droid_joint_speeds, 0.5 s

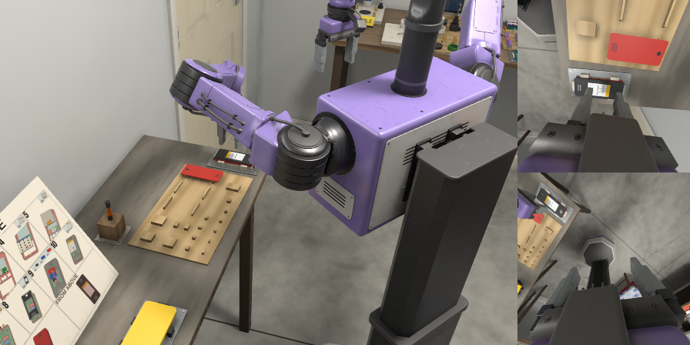R joints 144 42 60 116 97 102 -150, 400 -138 358, 0 0 -100, 0 -100 0, 94. L joints 100 15 57 73 88 76 -27, 570 80 91, 0 0 -100, 83 56 0, 40. Torso joints 836. Base. Camera -523 771 962, 64 -47 -61, -57 -82 3

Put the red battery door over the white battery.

[0.00, 0.00, 0.00, 0.00, 0.00, 0.00, 0.00, 0.00, 0.06, 0.12, -0.02, 0.10, -0.01, 0.01, -0.69, 0.36, 0.000, 0.000, 0.000, 0.000]
